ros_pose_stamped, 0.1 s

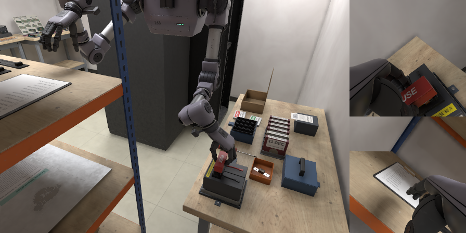R 536 -224 543, 26 -1 -97, 97 5 26, 96, tips 15 -12 123, 26 105 124, 5 106 125, -16 106 122, -40 102 103. L 462 391 147, -1 0 -100, -4 -100 0, 26, tips 16 -27 124, 22 -68 125, 5 -68 125, -12 -43 56, -28 -40 51. Base. Camera 1144 476 755, -79 -33 -52, -39 92 0
right_pose: {position: {x: 0.5360, y: -0.2237, z: 0.5429}, orientation: {x: 0.682, y: 0.719, z: 0.084, w: 0.099}}
right_gripper: {position: 0.0960}
right_thumb: {thumb_x: 0.0150, thumb_y: -0.0120, thumb_z: 0.1231}
right_index: {index_x: 0.0259, index_y: 0.1054, index_z: 0.1244}
right_middle: {middle_x: 0.0050, middle_y: 0.1063, middle_z: 0.1253}
right_ring: {ring_x: -0.0161, ring_y: 0.1062, ring_z: 0.1217}
right_little: {little_x: -0.0397, little_y: 0.1020, little_z: 0.1032}
left_pose: {position: {x: 0.4615, y: 0.3910, z: 0.1465}, orientation: {x: 1.000, y: -0.018, z: -0.003, w: 0.001}}
left_gripper: {position: 0.0256}
left_thumb: {thumb_x: 0.0157, thumb_y: -0.0274, thumb_z: 0.1241}
left_index: {index_x: 0.0224, index_y: -0.0681, index_z: 0.1250}
left_middle: {middle_x: 0.0050, middle_y: -0.0678, middle_z: 0.1249}
left_ring: {ring_x: -0.0118, ring_y: -0.0432, ring_z: 0.0560}
left_little: {little_x: -0.0277, little_y: -0.0399, little_z: 0.0509}
base: {forward: 0.0000, left: 0.0000, turn_left: 0.000}

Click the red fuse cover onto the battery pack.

right_pose: {position: {x: 0.5359, y: -0.2237, z: 0.5429}, orientation: {x: 0.682, y: 0.719, z: 0.084, w: 0.099}}
left_pose: {position: {x: 0.4616, y: 0.3909, z: 0.1400}, orientation: {x: 1.000, y: -0.019, z: -0.003, w: 0.001}}
left_gripper: {position: 0.0108}
left_thumb: {thumb_x: 0.0200, thumb_y: -0.0636, thumb_z: 0.1079}
left_index: {index_x: 0.0204, index_y: -0.0483, index_z: 0.1181}
left_middle: {middle_x: 0.0050, middle_y: -0.0484, middle_z: 0.1168}
left_ring: {ring_x: -0.0116, ring_y: -0.0424, ring_z: 0.0557}
left_little: {little_x: -0.0275, little_y: -0.0400, little_z: 0.0508}
base: {forward: -0.0001, left: 0.0000, turn_left: 0.000}
